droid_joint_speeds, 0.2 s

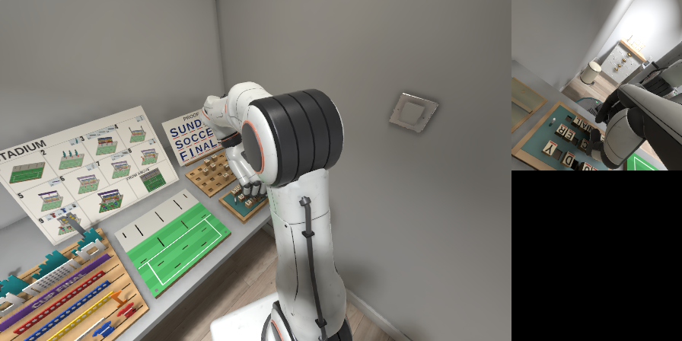R joints -1 17 102 -54 118 120, 468 -66 57, 0 0 -100, -91 -41 0, 6, tips 25 47 154, 25 85 157, 9 63 93, -14 58 82, -31 58 74. Torso joints 370. Camera 17 125 637, 66 -27 -70, -38 -92 0

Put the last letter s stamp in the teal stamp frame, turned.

[-0.11, -0.06, -0.02, -0.25, -0.12, -0.46, 0.96, 0.000, 0.009, 0.000, 0.000, 0.000, 0.000, 0.000, 0.000, 0.024, 0.001, -0.005, 0.028, -0.001, -0.002, 0.017, 0.000]
